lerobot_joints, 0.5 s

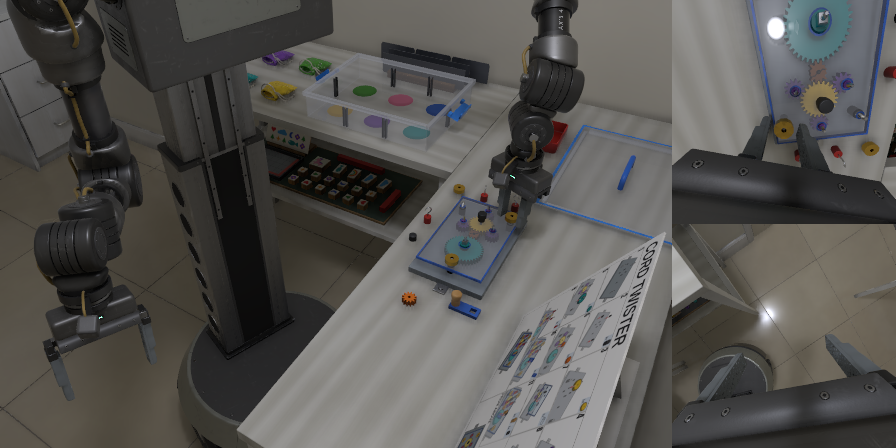R joints -12 -2 23 127 7 -100 -29, 333 -402 96, 23 -13 -97, -1 -99 13, 110. L joints 71 49 -113 96 -54 -16 -137, 435 378 53, 0 0 -100, -100 2 0, 37. Torso joints 867. Base. Camera 953 -413 789, -63 44 -64, 60 80 -4
{"right_j1.pos": -12.3, "right_j2.pos": -2.3, "right_j3.pos": 23.1, "right_j4.pos": 126.8, "right_j5.pos": 6.8, "right_j6.pos": -99.6, "right_j7.pos": -29.3, "right_grip.pos": 100, "left_j1.pos": 71.5, "left_j2.pos": 49.3, "left_j3.pos": -113.0, "left_j4.pos": 96.2, "left_j5.pos": -53.9, "left_j6.pos": -15.6, "left_j7.pos": -136.6, "left_grip.pos": 33, "t1.pos": 867.1, "forward.pos": 0.0, "left.pos": 0.0, "turn_left.pos": 0.0}

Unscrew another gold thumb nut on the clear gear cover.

{"right_j1.pos": -12.2, "right_j2.pos": -2.5, "right_j3.pos": 23.3, "right_j4.pos": 126.7, "right_j5.pos": 6.9, "right_j6.pos": -99.5, "right_j7.pos": -29.6, "right_grip.pos": 100, "left_j1.pos": 73.6, "left_j2.pos": 48.6, "left_j3.pos": -116.8, "left_j4.pos": 96.4, "left_j5.pos": -51.9, "left_j6.pos": -14.7, "left_j7.pos": -162.4, "left_grip.pos": 0, "t1.pos": 867.2, "forward.pos": 0.0, "left.pos": 0.0, "turn_left.pos": 0.0}
